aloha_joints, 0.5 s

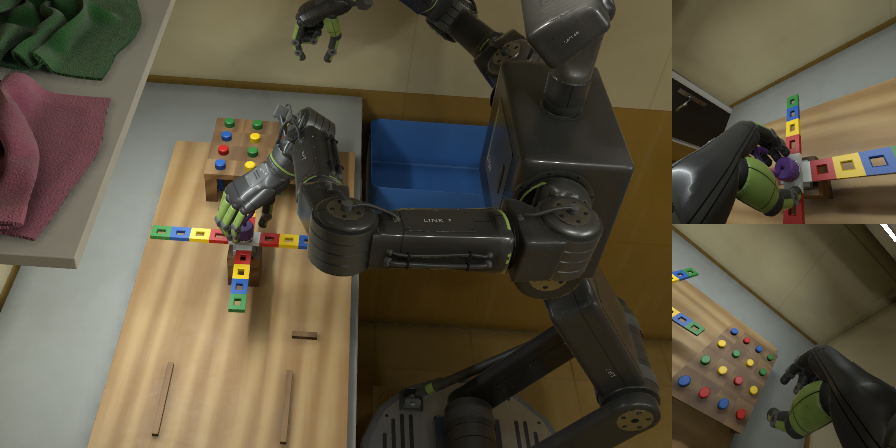R joints 50 71 -16 121 73 -98 35, 420 -354 279, 0 0 -100, 100 0 0, 21, tips 15 21 125, 15 72 125, 6 43 74, -10 40 66, -21 39 59. L joints 94 12 -98 95 57 -93 107, 518 2 140, 2 0 -100, -92 -38 -1, 42, tips 15 -18 125, 21 -75 125, 4 -75 125, -13 -76 122, -28 -78 109. Torso joints 433. Base. Camera 388 1103 1161, -2 -74 -67, -100 -3 6
[1.643, 0.203, -1.710, 1.657, 0.994, -1.622, 1.868, 0.44, 0.015, -0.018, 0.125, 0.021, -0.075, 0.125, 0.004, -0.075, 0.125, -0.013, -0.076, 0.122, -0.028, -0.078, 0.109, 0.880, 1.242, -0.276, 2.116, 1.280, -1.711, 0.608, 0.22, 0.015, 0.021, 0.125, 0.015, 0.072, 0.125, 0.006, 0.043, 0.074, -0.010, 0.040, 0.066, -0.021, 0.039, 0.059, 0.433, 0.000, 0.000, 0.000]

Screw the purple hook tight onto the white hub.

[1.592, -0.117, -1.674, 1.056, 1.267, -2.033, 2.510, 0.44, 0.015, -0.019, 0.125, 0.021, -0.075, 0.125, 0.004, -0.075, 0.125, -0.013, -0.075, 0.122, -0.028, -0.078, 0.109, 0.877, 1.242, -0.277, 2.120, 1.278, -1.709, 0.611, 0.22, 0.015, 0.021, 0.124, 0.015, 0.072, 0.125, 0.006, 0.043, 0.075, -0.010, 0.040, 0.067, -0.020, 0.039, 0.060, 0.434, 0.000, 0.000, 0.000]
